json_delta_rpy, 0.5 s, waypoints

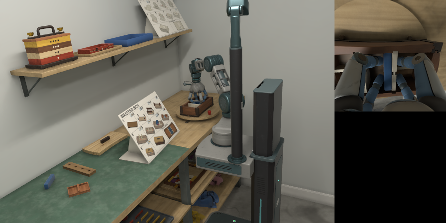R 442 -483 81, 0 -11 -99, -71 -70 7, 46, tips 0 -34 157, 32 0 157, 0 31 157, -34 0 157. Base. Camera -486 1410 817, 50 -79 -35, -86 -51 -9

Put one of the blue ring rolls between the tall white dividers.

{"arm": {"position": {"x": -0.2, "y": 0.4, "z": -9.6}, "rotation": {"roll": 6.1, "pitch": -0.3, "yaw": 0.0}, "grip": 0.26, "thumb": {"thumb_x": 0.0, "thumb_y": 0.6, "thumb_z": -0.1}, "index": {"index_x": -1.3, "index_y": 0.0, "index_z": -0.7}, "middle": {"middle_x": 0.0, "middle_y": -1.5, "middle_z": -0.6}, "ring": {"ring_x": 1.4, "ring_y": 0.0, "ring_z": -0.2}}}
